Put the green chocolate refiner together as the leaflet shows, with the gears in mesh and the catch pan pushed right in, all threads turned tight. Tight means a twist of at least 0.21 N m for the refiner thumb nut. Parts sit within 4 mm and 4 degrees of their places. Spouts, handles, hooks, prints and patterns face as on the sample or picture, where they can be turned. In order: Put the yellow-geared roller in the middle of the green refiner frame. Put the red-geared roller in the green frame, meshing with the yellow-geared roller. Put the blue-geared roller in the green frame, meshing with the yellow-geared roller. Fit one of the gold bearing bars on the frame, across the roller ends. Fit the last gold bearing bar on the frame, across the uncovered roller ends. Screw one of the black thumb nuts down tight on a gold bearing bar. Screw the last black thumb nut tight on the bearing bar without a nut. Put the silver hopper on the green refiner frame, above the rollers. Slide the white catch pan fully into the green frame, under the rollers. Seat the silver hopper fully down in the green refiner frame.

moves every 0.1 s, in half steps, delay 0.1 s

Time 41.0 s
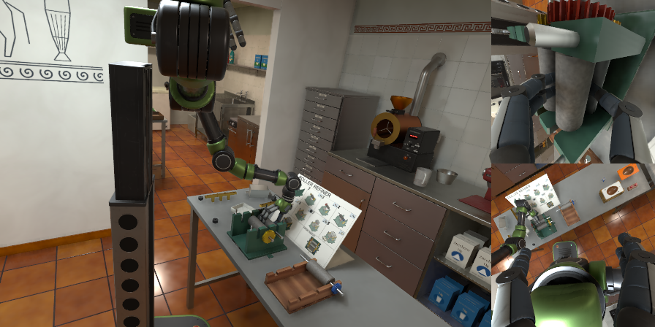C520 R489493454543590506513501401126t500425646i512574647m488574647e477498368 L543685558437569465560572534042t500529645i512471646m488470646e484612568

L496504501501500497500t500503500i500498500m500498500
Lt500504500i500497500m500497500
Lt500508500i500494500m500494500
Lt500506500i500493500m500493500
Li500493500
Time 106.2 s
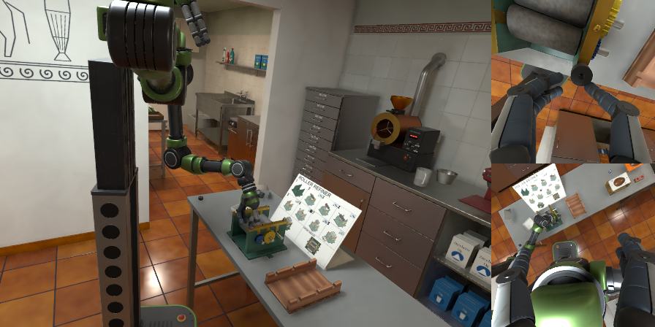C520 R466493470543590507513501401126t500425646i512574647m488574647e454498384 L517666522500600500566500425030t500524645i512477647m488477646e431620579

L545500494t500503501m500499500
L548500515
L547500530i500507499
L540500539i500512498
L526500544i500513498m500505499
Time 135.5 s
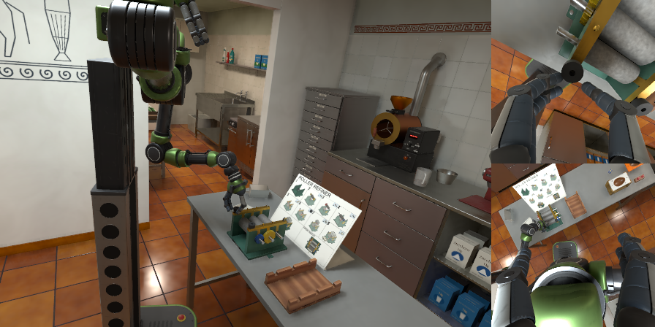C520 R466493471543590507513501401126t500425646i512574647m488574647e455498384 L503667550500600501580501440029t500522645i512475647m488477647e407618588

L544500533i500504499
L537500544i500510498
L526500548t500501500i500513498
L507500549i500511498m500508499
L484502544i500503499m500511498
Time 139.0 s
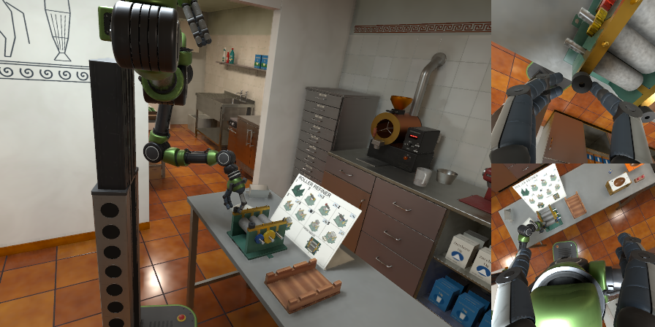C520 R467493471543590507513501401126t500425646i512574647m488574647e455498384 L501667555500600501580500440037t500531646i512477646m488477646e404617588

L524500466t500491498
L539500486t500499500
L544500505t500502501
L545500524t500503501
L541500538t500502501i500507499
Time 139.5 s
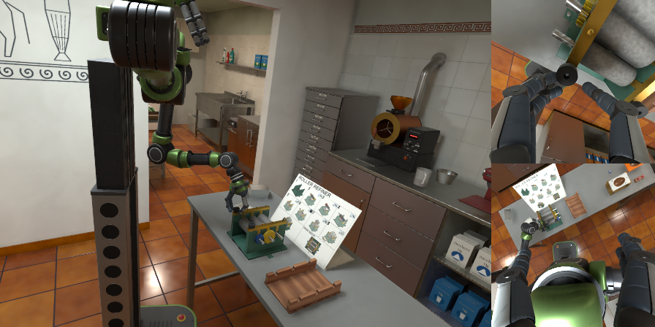C520 R466493471543590507513501401126t500425646i512574647m488574647e455498385 L505667550499600501580501440034t500523645i512468648m488477646e409619587

L532500546i500512498
L518500551i500513498
L496500548m500510499
L474500539i500501500m500511498
L459500521i500498501
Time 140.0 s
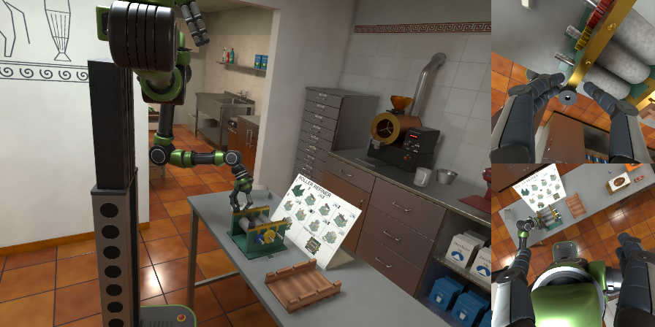C520 R466493471543590507513501401126t500425646i512574647m488574647e455498384 L509667559500600500580501440031t500525646i512480646m488475647e411619585

L453500500i500497501m500501500
L454500478m500498501
L457500464
L461502452m500499500
L475502454t500489498
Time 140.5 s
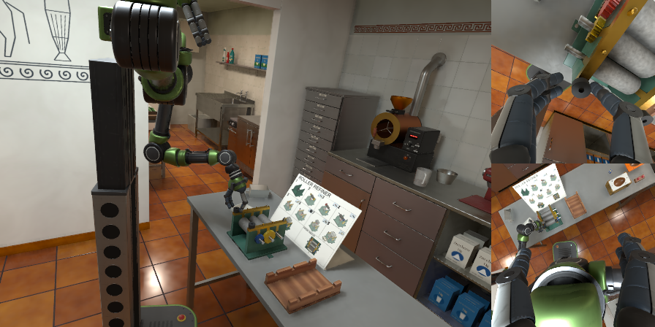C520 R467493471543590507513501401126t500425646i512574647m488574647e455498384 L502667557501600501580500440040t500534647i512477647m488477647e404618587

L496502455t500488498
L521500465t500490498
L541500483t500498499
L546500504t500502500
L546500526
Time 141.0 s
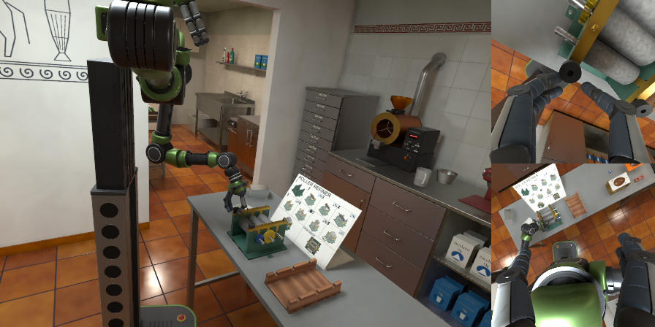C520 R466493471543590507513501401126t500425646i512574647m488574647e455498384 L504667550500600501580501440029t500521645i512474647m488477647e408618588

L543500542i500506499
L533500550i500512498
L522500554t500501501i500514498
L506500557i500513497
L490500555i500510497m500505499
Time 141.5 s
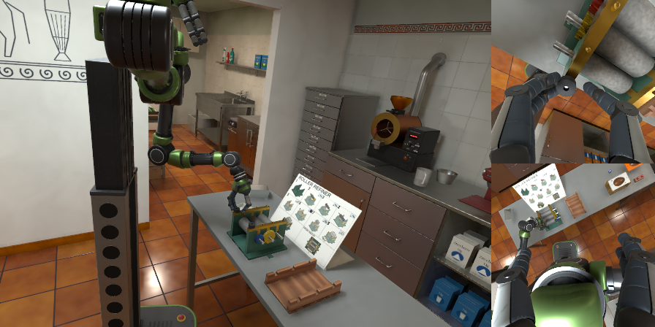C520 R465493469543590507513501401126t500425646i512574647m488574647e455498384 L507667555499600500581501441033t500524645i512476647m488473647e411619585

L472502534i500501500
L457502505i500496501m500502500
L453500477
L457496458m500499501
L461498446t500497499m500499500
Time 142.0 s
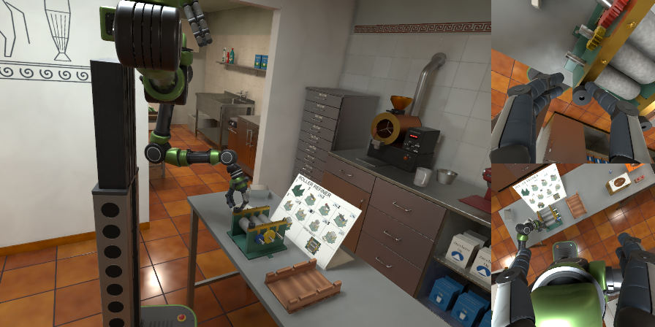C520 R467493472542590506513501401126t500425646i512574647m488574647e455498385 L504667560501600501580500440034t500528647i512478646m488477647e405618586

L466500436
L483500436t500492498
L506500447t500490497
L534498475
L546500504t500499500
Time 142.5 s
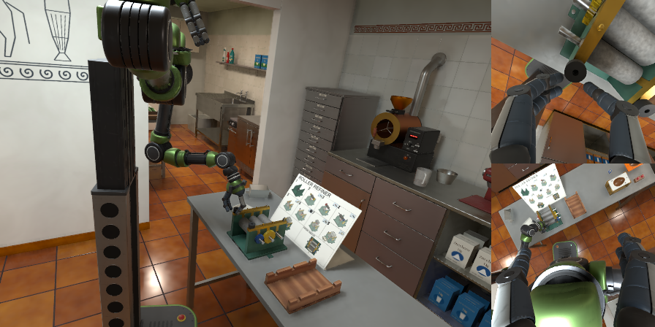C520 R465493470543590507513501401126t500425646i512574647m488574647e452498384 L502667549500600501580501440030t500523645i512477646m488476647e406618589

L550502531t500502501
L544502544
L533500550i500509499
L514500538i500513498
L496502523502498495500i500513498
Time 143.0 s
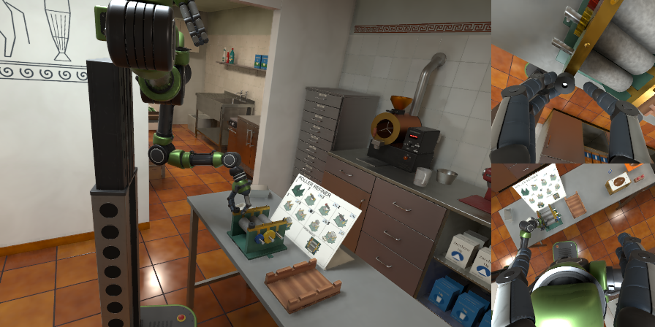C520 R465493470543590507513501401126t500425646i512574647m488574647e455497384 L507667553498600499581501441035t500524645i512469648m488475647e411619586

L488502515502496495500t500495500i500503499m500499500
L491502512501500497500i500499499
L495502510t500495500
L497502510502506499500t500495500
L498500507502508499500t500496499i500504500m500500501
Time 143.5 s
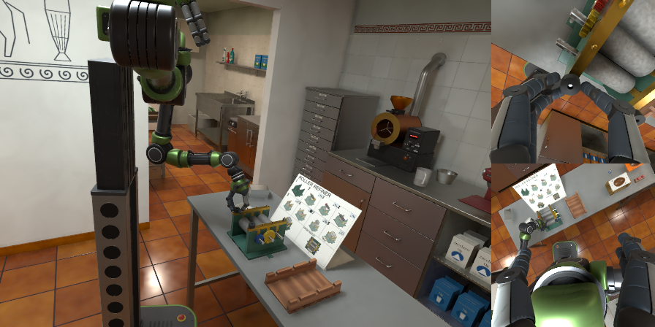C520 R466493471543590506513501401126t500425646i512574647m488574647e455497385 L506668554500600499582500442026t500519645i512472646m488482645e408618587

Lt500485494i500514497m500509498
L499500509t500474486i500523493m500518494
Lt500470482i500524491m500521491
hold
hold
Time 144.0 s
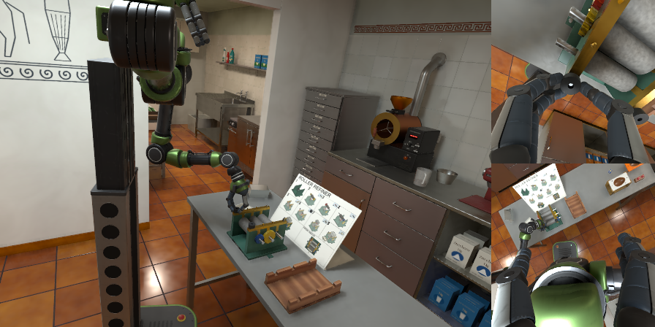C520 R466493470543590507513501401126t500425646i512574647m488574647e455497385 L505668554500600500580500440018t500516644i512478646m488485645e408618587

L500500511502518499500t500472484
L500500511501536497500
L500500511499556498500
L500498511499564498500
L502498510499562498500
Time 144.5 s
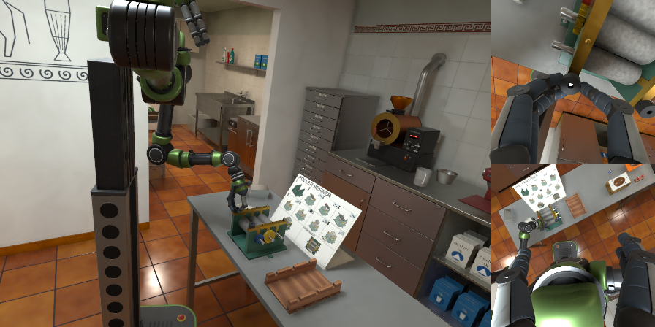C520 R466493470543590507513501401126t500425646i512574647m488574647e455497385 L505668554499600500567500426018t500516644i512478646m488486644e409619586

L503498509499552498500
L504498511499536498500t500470483i500525490m500518492
L506498511
hold
hold
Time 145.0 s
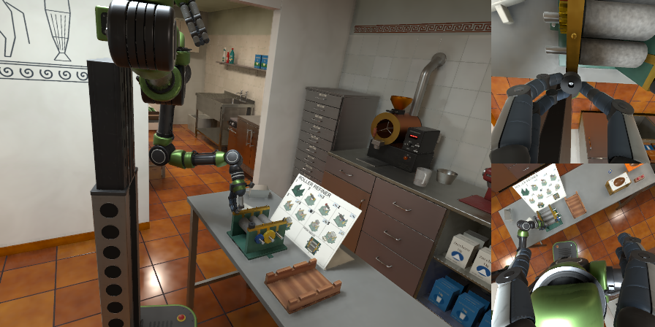C520 R466493470543590507513501401126t500425646i512574647m488574647e455497385 L504668554499600500546500411016t500516644i512478646m488489644e412619584

hold
L501500504500500500500
hold
hold
hold
L501500502500500500500
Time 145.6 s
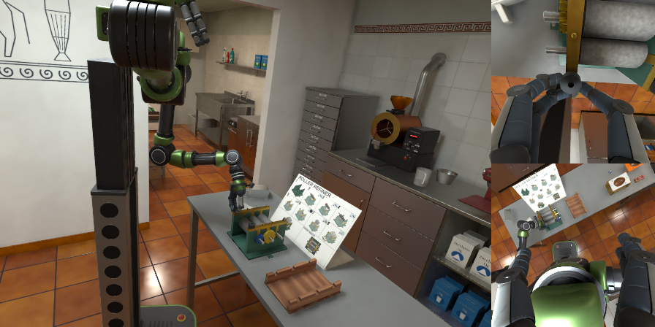C520 R466493471543590507513501401126t500425646i512574647m488574647e455497385 L504668554499600500546500411015t500516644i512478646m488490644e412619585

hold
hold
Lt500471484i500527490m500515493
L499500503500500500500
hold
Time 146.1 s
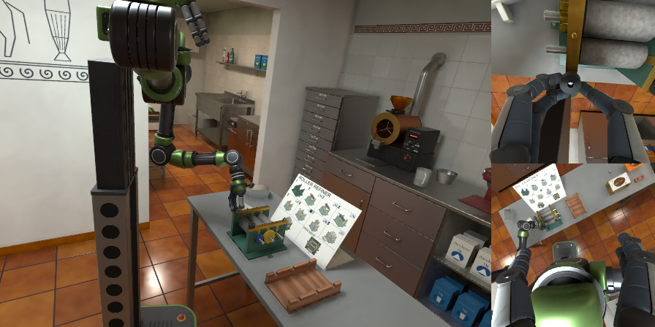C520 R466493471543590507513501401126t500425646i512574647m488574647e455498385 L504668553499600500548500412015t500515643i512477646m488489644e412619585

hold
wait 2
L501500504499504498500t500483493i500516495m500509496
L505498509499510498500t500498500i500502500m500501500
L506496511501512497500t500501500i500499500m500499500
Lt500502499i500498500m500498500
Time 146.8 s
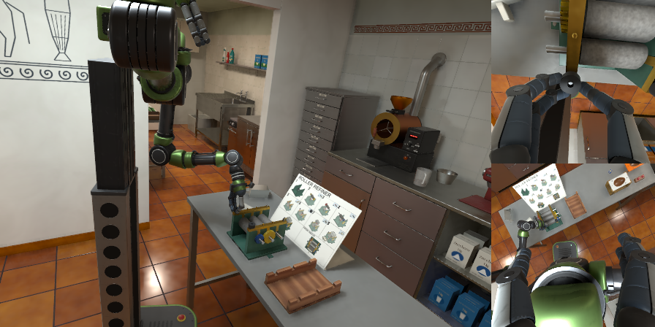C520 R466493471543590507513501401126t500425646i512574647m488574647e455498385 L504668553499600500547501412017t500516644i512476646m488489644e412619585

L508498510t500502499i500497500m500496500
L510498509499502498500t500507500i500493500m500487501
Lt500510501i500495500m500482502
Li500498500m500479502
Li500502500m500478503
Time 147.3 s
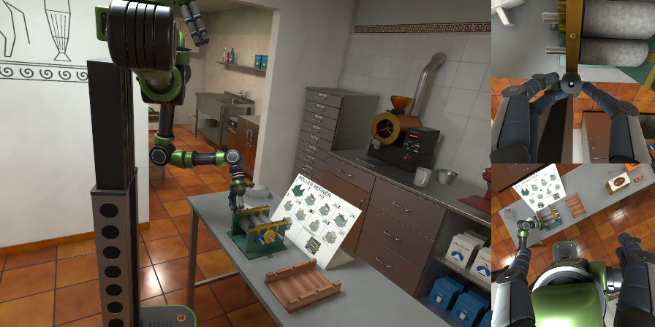C520 R466493470543590507513501401126t500425646i512574647m488574647e455497385 L504668554499600500544501410030t500524644i512470646m488485644e412619584

L499500504t500502501m500493502
Lm500501501
L496498499m500505500
L496490499
L496476501
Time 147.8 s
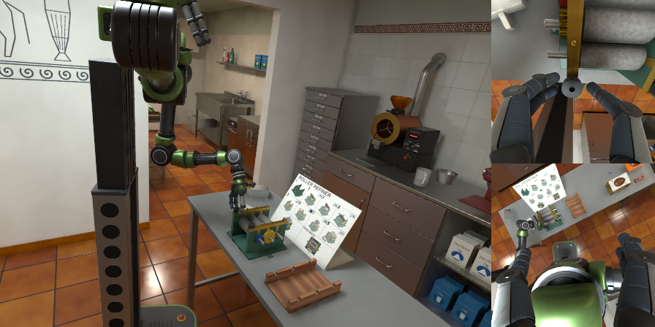C520 R467493471543590507513501401126t500425646i512574647m488574647e455498385 L505668555500600500544500410042t500529645i512472646m488470647e413619584

L501458508500498500500
L504444524501494497500
L513442548502486495500
L524460583505474492500
L532480612507466489500t500508500i500492500m500493500
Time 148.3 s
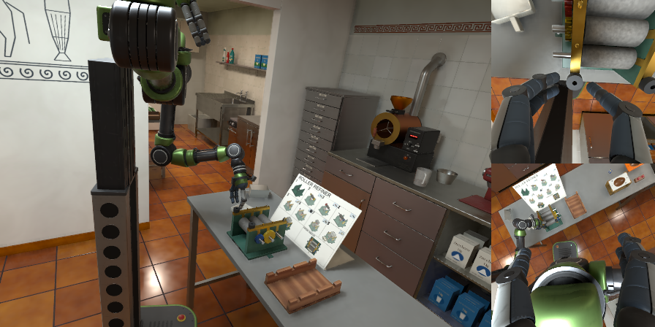C520 R466493471543590507513501401126t500425646i512574647m488574647e455498384 L506660557501600501547500411041t500529646i512472646m488471647e413619584

L537496627509460488500t500516500i500483500m500484500
L540504632510458488500t500523500i500476500m500477500
L540508634511458490500t500526500i500474500m500474500
L541512636513458489500t500524500i500477500m500473499
L541516636513458489500t500519500i500477499m500481500
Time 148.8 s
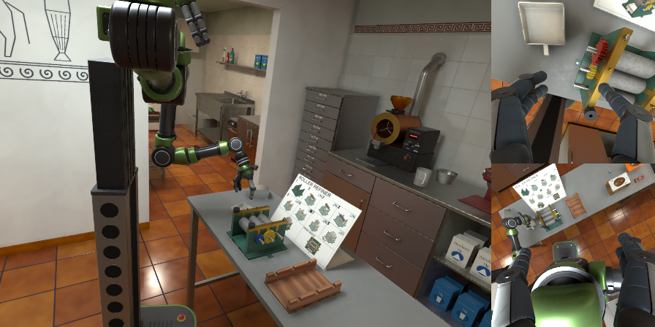C520 R466493471543590507513501401126t500425646i512574647m488574647e455498384 L514658581507599507568500427086t500552646i512449647m488449647e414619581

L541518636513456489500t500514500i500485500m500486500
L540520634514456491500t500508500m500493500
L542522634514458493500t500504499i500498500
L542522634516458492500
L542524634516458492500
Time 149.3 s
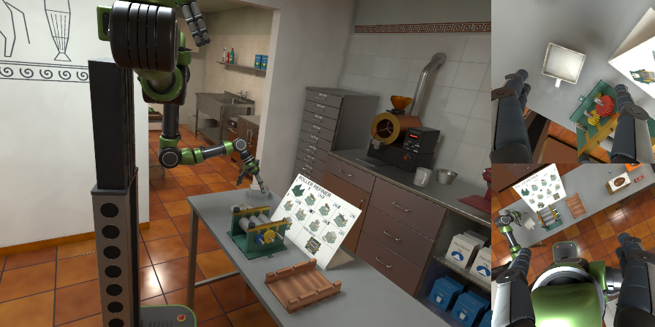C520 R466493471543590507513501401126t500425646i512574647m488574647e455498384 L523662609510598518587500450126t500574646i512426647m488426647e421620582

L542526634517458494500
L542528634515458495500
L544528633515458495500
L543532631516458496500
L543534629516458496500
